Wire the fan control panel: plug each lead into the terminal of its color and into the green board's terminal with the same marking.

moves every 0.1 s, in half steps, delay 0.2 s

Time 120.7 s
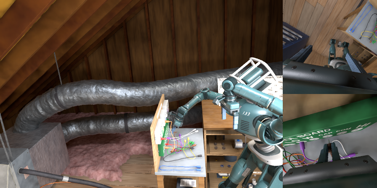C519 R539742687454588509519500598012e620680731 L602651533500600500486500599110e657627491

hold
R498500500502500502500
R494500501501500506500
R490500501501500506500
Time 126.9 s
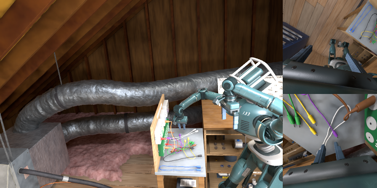C519 R563742700514594532408500540028e613678727 L602651533500600500486500599110e657627491

R489528513521466496500
R493528509520466498500
R495522506518472498500
R498514502512480499500
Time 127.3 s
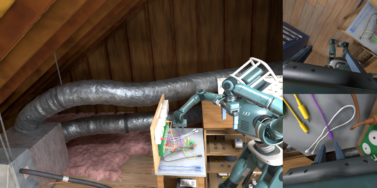C519 R560748704508587548401500516028e609680724 L602651533500600500486500599110e657627491

R498506500506488501500
R500504500504494500500
hold
hold
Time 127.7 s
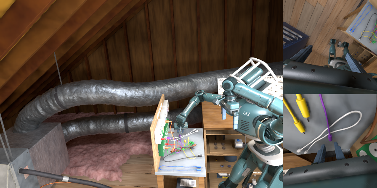C519 R559752705500582557400500500028e608681723 L602651533500600500486500599110e657627491

R500500500500500500500
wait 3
R498502500500500500494
R496506500
R494508499
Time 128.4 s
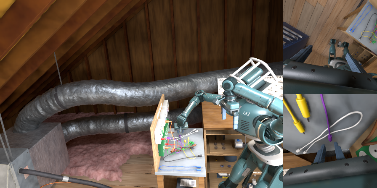C519 R559752705500582558400500499028e608681723 L602651533500600500486500599110e657627491

R494510499
R494510499
R494510499
R496510500e496496498
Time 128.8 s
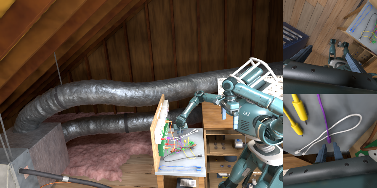C519 R558754705500582558400500499022e607682722 L602651533500600500486500599110e657627491

R498510500498500502500
R498510500
R500512500500500500500
R500512500
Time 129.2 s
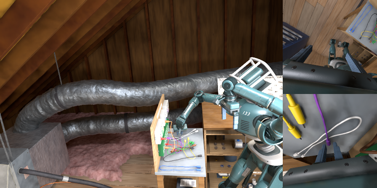C519 R557756705499582557400500499022e606682722 L602651533500600500486500599110e657626491

R500512500
R500512500
R500510500
R500508500
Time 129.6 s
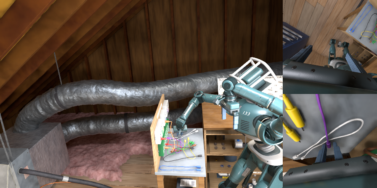C519 R557758705499582557400499499022e606683721 L602651533500600500486500599110e657627491

R500500500500500500500
hold
hold
hold
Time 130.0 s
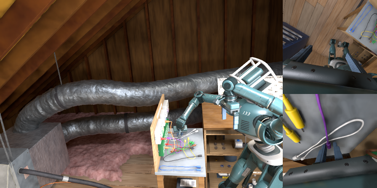C519 R557759705499582557400499499022e606683721 L602651533500600500486500599110e657627491

hold
hold
R502502500498500498500
R502502500484500496500
R500504502474500495500
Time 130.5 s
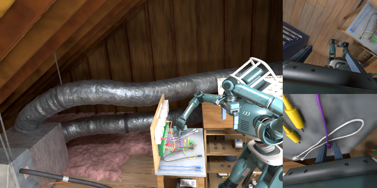C519 R557759705499582557400499499022e606683721 L602651533500600500486500599110e657627491

R500506502482500498500
R500506502494500499500
R500506500
R500508500
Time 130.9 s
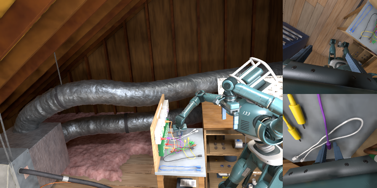C519 R557759705500589546400501499022e609682724 L602651533500600500486500599110e657627491

R500500500
hold
R500502502
hold
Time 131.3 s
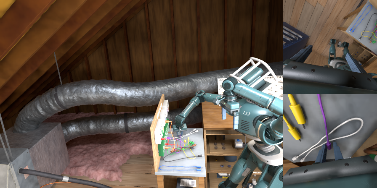C519 R557759705501589546400501499022e609682724 L602651533500600500486500599110e657627491

hold
hold
hold
R498498502498502502500
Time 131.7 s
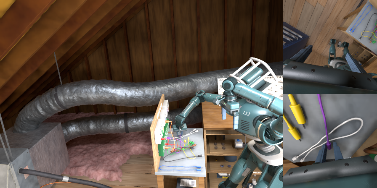C519 R557759705501589546400501499022e610682724 L602651532500600500486500599110e657627491

R496498504498506502500
R494498501500510502500
R494502499500510502500
R496506500500506500500
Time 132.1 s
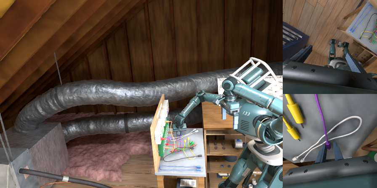C519 R557759705501589545400500502022e610682724 L602651533500600500486500599110e657627491

R500506500
R500508500
R500510500
R500500500
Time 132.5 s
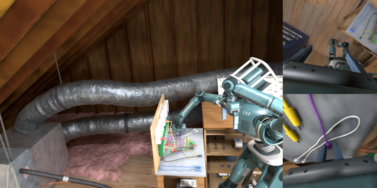C519 R556759705503589545400500506022e609683724 L602651533500600500486500599110e657626491

hold
hold
hold
hold
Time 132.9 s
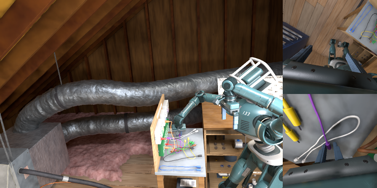C519 R556759705503589545400501506022e609683724 L602651533500600500486500599110e657627491

hold
R500500500
R500498500
R500496502498500502500
R501496506
R501500510
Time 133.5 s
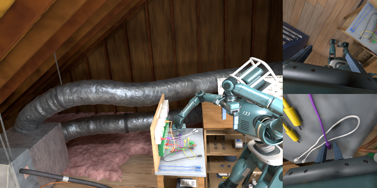C519 R556759705503589545400500506022e609683724 L602651533500600500486500599110e657627491

R499504508
R500510504
R502510500502498500500
R503506494
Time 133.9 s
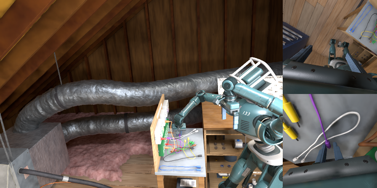C519 R556759707502590544400500506022e610683725 L602651533500600500486500599110e657627491

R503504490500496500500
R503504486498494500500
R503504486
R503504490498498498500
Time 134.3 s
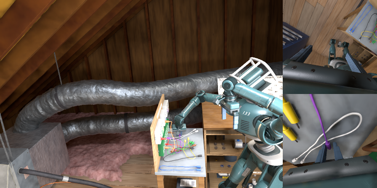C519 R556760706501589545400499505022e610683724 L602651533500600500486500599110e657626491

R500502502500502500500
hold
hold
R500502502498500500500
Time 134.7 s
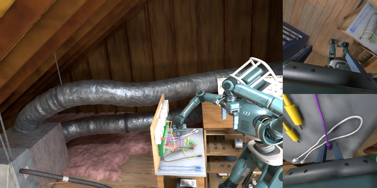C519 R557760705501589545400499503023e610683724 L602651533500600500486500599110e657627491

hold
hold
R500504502500500500495
hold
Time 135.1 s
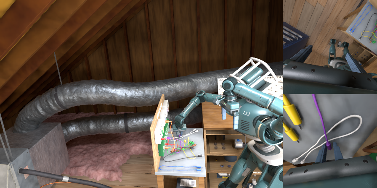C519 R557760706501590544400499504022e610683725 L602651532500600500486500599110e657627491

R498504502500500500500
hold
hold
R498504498
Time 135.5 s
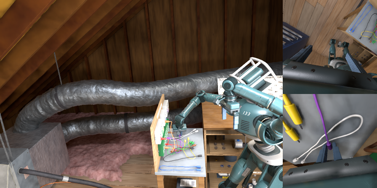C519 R557760706502590544400500504018e610683725 L602651532500600500486500599110e657627491

R498504496
hold
hold
R498506496500500500482
hold
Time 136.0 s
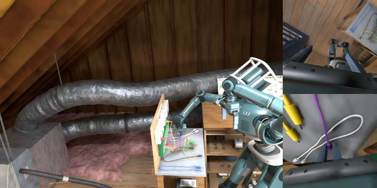C519 R557760706502589545400500504018e610683724 L602651533500600500486500599110e657627491

hold
hold
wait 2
R500494496498498502500
R502480496498494502500
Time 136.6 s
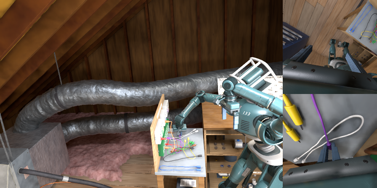C519 R557760705503589545400501504012e609683724 L602651533499600500486500599110e657627491

R500466500498484502500
R496458502496474502500
R492460503494468499500
R490466503496470500500
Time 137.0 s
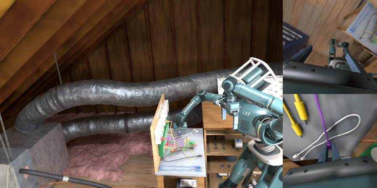C519 R557755705498590543400499496012e612682726 L602651533500600500486500599110e657627491

R492480501498482500500
hold
R500500500
hold
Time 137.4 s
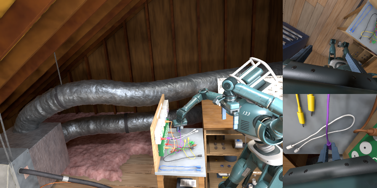C519 R556749705491591540402499479012e616680729 L602651533500600500486500599110e657627491

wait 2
R504490496500492500500
R507476493502482500500
R511458491502474500500
R513444489502466500500
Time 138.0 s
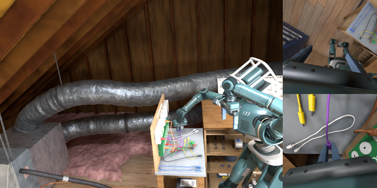C519 R556748705490591540403499476012e617680729 L602651533500600500486500599110e657627491

R515436494502464500500
R512434497500464500500
R510434503500464500500
R507436507502464500500
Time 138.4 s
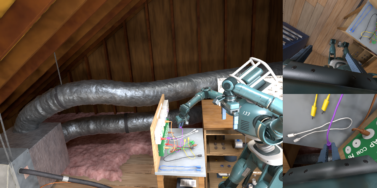C519 R559737703480591537411499454012e624678732 L602651533500600500486500599110e657627491

R503436510502464500500
R498436516502462500500
R492438521502462500500
R485442527500464502500
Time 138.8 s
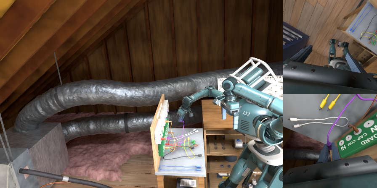C519 R560723704471590531427500432012e632677735 L602651533500600500486500599110e657627491

R477446532500464502500
R468454535502464502500
R462468534502462502500
R461480530502464502500
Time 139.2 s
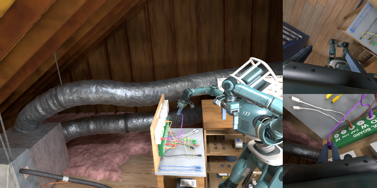C519 R557710710463590522448499414012e639677737 L602651533500600500486500599110e657627491

R463490524502470502500
R468498517502476500500
R479500508500484500500
R488500503500490500500
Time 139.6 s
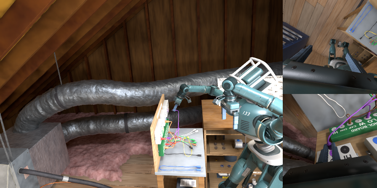C519 R549705716457590512472500404012e638676737 L602651533500600500486500599110e657627491

R496500502
R498500502
hold
hold
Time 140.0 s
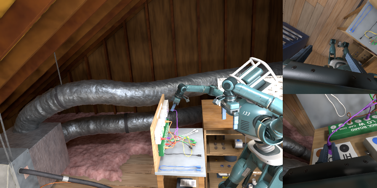C519 R546705717457590509480500402012e637676737 L602651533500600500486500599110e657627491

hold
hold
hold
hold
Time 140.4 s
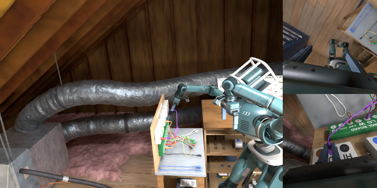C519 R545705717457590509480500402012e637676737 L602651533500600500486500599110e657627491

R498500500
R494502499
R490504501
R488502501
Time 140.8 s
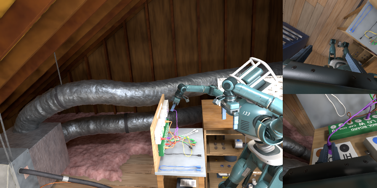C519 R545705717457590509480500402012e637676737 L602651533500600500486500599110e657627491

R490500501
R490500503
R490500503
R488500503
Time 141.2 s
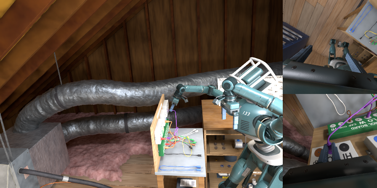C519 R543706717457590509480500402012e635676736 L602651533500600500486500599110e657627491

R486500503
R486498503
R485498505
R481500504502498504500
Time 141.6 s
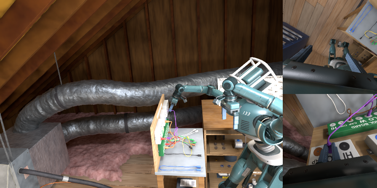C519 R541706718457590509480500402012e633675736 L602651533499600500486500599110e657627491

R479500504
R481498504
R475498505
R471498507
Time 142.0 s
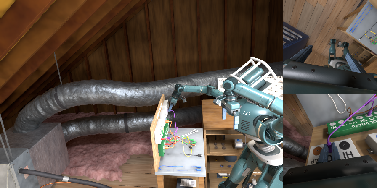C519 R540706718458590509481500402012e631675735 L602651532499600500486500599110e657627491

R467498507
R494504501500500500500
hold
hold
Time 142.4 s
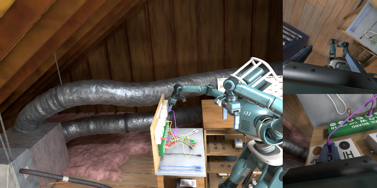C519 R540706718460591509480501402013e630675734 L603651532499600500486500599110e657627491

hold
hold
hold
R498504500
R500504500
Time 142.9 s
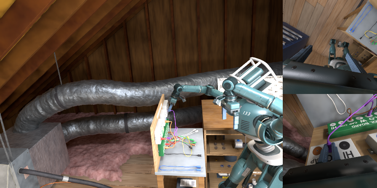C519 R540706718460591509480501402012e630675735 L602651532499600500486500599110e657627491

hold
hold
R500504500500500498513
hold
